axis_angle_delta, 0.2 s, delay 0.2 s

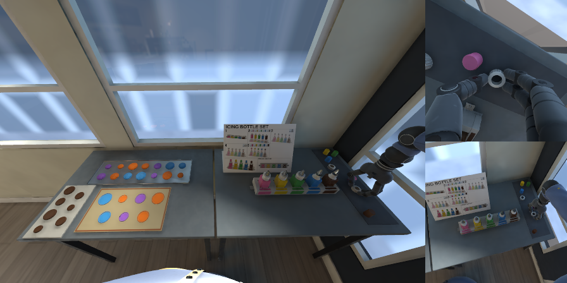R 721 -666 816, -1 0 -100, -79 -61 1, 28, tips 0 -27 177, 15 24 178, -15 24 178. Base. Camera 138 10 1526, 73 17 -66, 23 -97 -1

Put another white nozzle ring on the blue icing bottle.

position: -0.1 -0.1 0.3; rotation: -0.10 0.54 0.84 0.3; gripper: 0.9; thumb: 0.0 3.0 -1.4; index: 0.0 -2.3 -0.9; middle: 0.0 -2.3 -0.9
